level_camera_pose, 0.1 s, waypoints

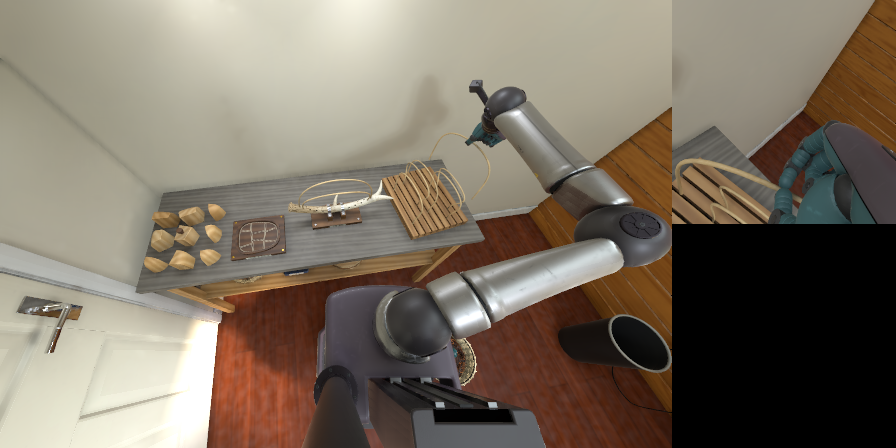R 458 523 616, -16 97 19, 88 5 48, 0, tips 17 37 106, 19 52 108, 7 45 62, -10 43 56, -22 41 51. Base. Head 0 60. Camera 864, 0 87 50, 100 0 0
R615631404484597519588505548000t500500500i500500500m500500500r500500500l500500500 B500500500 E500500

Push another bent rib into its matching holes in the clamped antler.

R592615405477597511572509569000t500504498i501496497m500499501l501500501 B501500500 E499497
